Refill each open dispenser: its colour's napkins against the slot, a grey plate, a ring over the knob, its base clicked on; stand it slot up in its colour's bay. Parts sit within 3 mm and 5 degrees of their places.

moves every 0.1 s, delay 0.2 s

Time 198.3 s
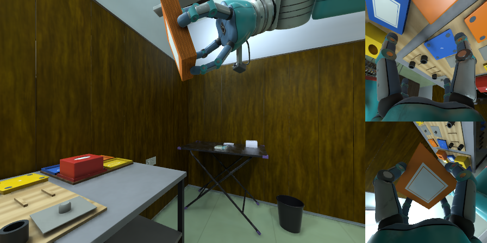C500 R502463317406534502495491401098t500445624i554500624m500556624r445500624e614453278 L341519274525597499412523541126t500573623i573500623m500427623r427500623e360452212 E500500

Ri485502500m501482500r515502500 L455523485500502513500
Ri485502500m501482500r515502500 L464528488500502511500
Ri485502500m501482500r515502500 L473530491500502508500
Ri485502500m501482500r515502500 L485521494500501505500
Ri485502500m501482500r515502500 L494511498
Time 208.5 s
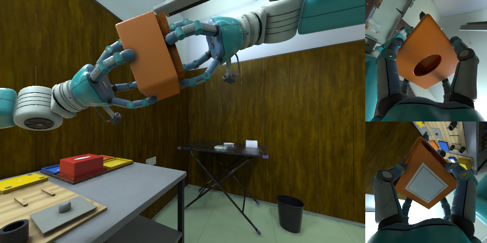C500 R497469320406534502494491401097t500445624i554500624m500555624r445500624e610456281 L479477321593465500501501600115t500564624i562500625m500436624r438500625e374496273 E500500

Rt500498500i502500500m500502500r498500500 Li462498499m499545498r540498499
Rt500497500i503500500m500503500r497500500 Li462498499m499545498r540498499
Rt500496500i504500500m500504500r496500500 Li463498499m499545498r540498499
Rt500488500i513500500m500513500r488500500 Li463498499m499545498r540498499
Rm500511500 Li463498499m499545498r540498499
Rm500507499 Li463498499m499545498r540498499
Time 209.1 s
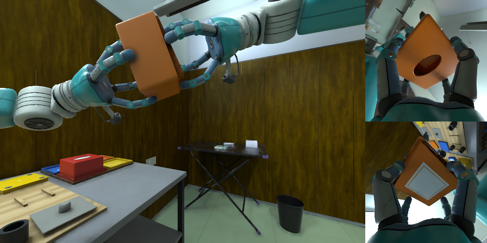C500 R497469320406534502494491401107t500440624i559500624m500560624r440500624e610456282 L479477321593465500501501600115t500564624i562500625m500436624r438500625e374496273 E500500

Rr498500499 Li463498499m499545498r540498499
Li463498499m499545498r540498499
Li463498499m499545498r540498499
Rr499500500 Li463498499m499545498r540498499
Rr499500500 Li463498499m499545498r540498499
Lt500472502i463498499m499545498r540498499
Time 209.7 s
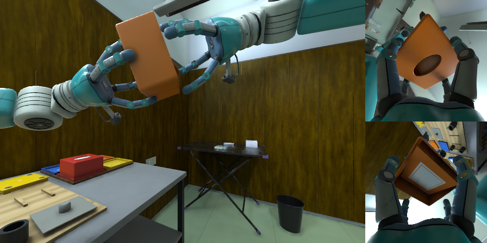C500 R497469320406533502494491401126t500430623i570500623m500570623r430500623e610456282 L479477321594465500501501600115t500564624i562500625m500436624r438500625e374496273 E500500

R501498499 Li463498499m499545498r540498499
R502498499 Li463498499m499545498r540498499
Li463498499m499545498r540498499
R502498498t500497500i503500500m500503500r497500500 Li463498499m499545498r540498499
Li463498499m499545498r540498499
Li463498499m499545498r540498499
Li463498499m499546498r540498499
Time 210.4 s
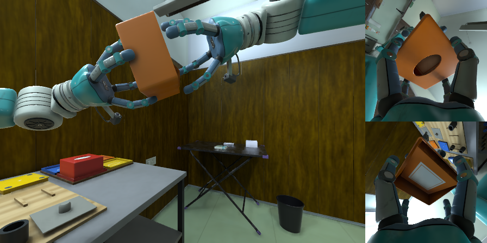C500 R498469320406533502494491401126t500429623i570500623m500570623r429500623e610456281 L479477321594465500501501600115t500564624i562500625m500436624r438500625e374496273 E500500

Li463498499m499546498r540498499
Li463498499m499546498r540498499
Li463497499m499546498r540498499
Li463497499m499546498r540497499
Li463497499m499546498r540497499
R500499499501500500500 Li463497499m499546498r540497499
R499499499502499500500 Li463497499m499546498r540497499
R498500499503498501500 Li463497499m499546498r540497499
R495501500505497501500 Li463497499m499546498r540497499
R492502500506497501500 Li463497499m499546498r540497499
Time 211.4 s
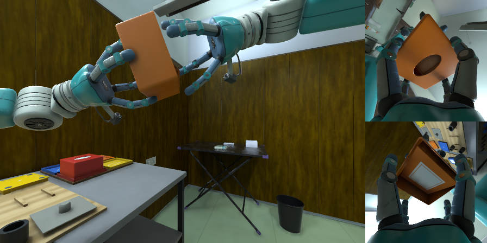C500 R497469320406533502495493400126t500427623i573500623m500573623r427500623e610457282 L479477321594465500501501600115t500564624i562500625m500436624r438500625e374496273 E500500

R490502499504497500500 Li463497499m499546498r540497499
R490502499502499500500 Li463497499m499546498r540497499
R493501499 Li463497499m499546498r540497499
R496500499 Li463497499m499546498r539497499
Li463497499m499546498r539497499
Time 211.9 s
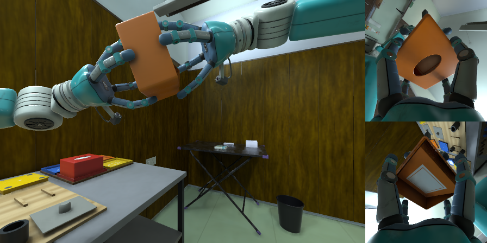C500 R493470320405532500499499400126t500427623i573500623m500573623r427500623e607458284 L479477321594465500501501600115t500564624i562500625m500436624r438500625e374496273 E500500

Li463497499m499546498r539497499
Rt500505500i496500500m500495500r505500500 Li463497499m499546498r539497499
Rt500512500i488500500m500487500r512500500 Li463497499m499546498r539497499
Rr512500500 Li463497499m499546498r539497499
Rt500508500m500496500r507500500 Li463497499m499546498r539497499
Rt500504502i494500502m500489503r508500503 Li463497499m499546498r539497499
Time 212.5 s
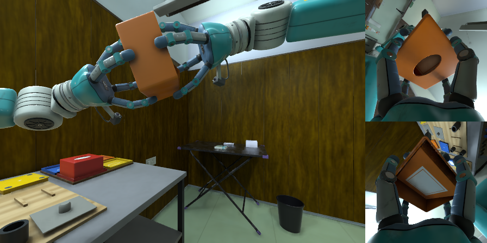C500 R492471320405532501499499400122t500432624i568500624m500567623r432500624e606458285 L479477321594465500501501600115t500564624i562500625m500436624r438500625e374496273 E500500

Rt500515504i477500504m500471504r525500504 Li463497499m499546498r539497499
Rt500526503i461500501m500455500r542500500 Li463497499m499546498r539497499
Rt500527502i461500500 Li463497499m499546498r539497499
Rt500527502 Li463497499m499546498r539497499
Li463497499m499546498r539497499
Li463497499m499546498r539497499
Li463497499m499546498r539497499
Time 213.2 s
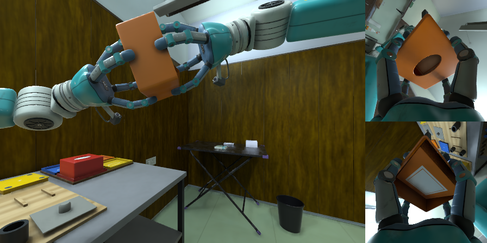C500 R492471320405532501499499400115t500436624i561500625m500564624r437500624e607458285 L479477321594465500500501600115t500564624i562500625m500436624r438500625e374496273 E500500

Li463497499m499546498r539497499
Lt500478502i472498501m499535501r530498501
Lt500493501i491499501m500512502r510499501
Lt500501500i501500500m500499500r499500500
Lt500502500i502500500m500498500r498500500
Lt500503501i503500501m500497501r497500501
Lt500503500i503500501m500497501r497500501
L500499499t500506500i505500500m500496500r495500500
Lt500504499i505500499m500497499r495500499
hold
L498500499i503500499m500498499
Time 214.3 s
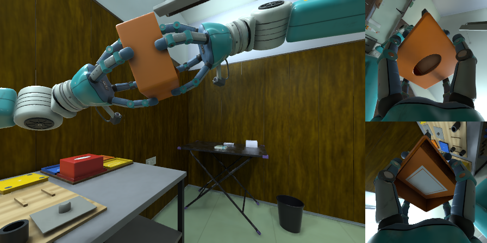C500 R492471320405532501499499400115t500436624i562500625m500564624r437500624e607458285 L479477321593464500501501600126t500571624i568500625m500430625r432500625e374496273 E500500

L494501499i502500499r498500499
L488503499
L485504498
L488503498
L493501499
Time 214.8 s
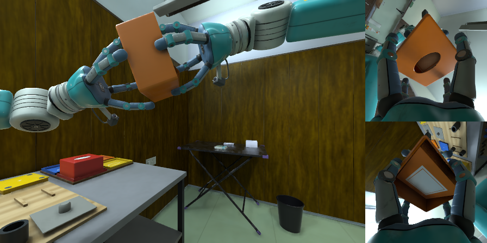C500 R492471320405532501499499400115t500436624i562500625m500564624r437500624e606458285 L476478321593464500501501600126t500573623i572500624m500428623r428500624e373496272 E500500

L497499499
L499499499
hold
hold
B500500501
B501500507
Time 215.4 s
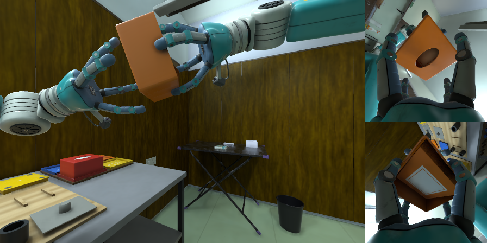C500 R492471320405532501499499400115t500436624i562500625m500564624r437500624e606458285 L472479320593464500501501600126t500573623i572500623m500428623r427500623e371496270 E500500

B504500520
L499498499 B506501535
B508502547
R499499500 B510503555
R499499500m499456499r540500499 L499500500 B512505561
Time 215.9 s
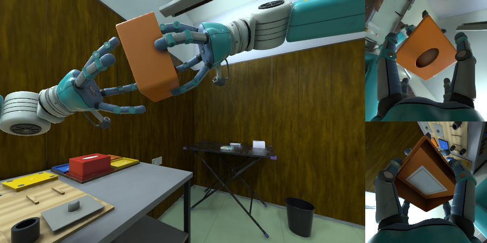C500 R492471320405532501499499400115t500436624i562500625m500564624r437500624e606458285 L472479320593464500501501600126t500573623i572500623m500428623r427500623e371496270 E500500

R499499500500499500500 B512507564
B513510561
R500498500 B513513555
B513515548
B512518539
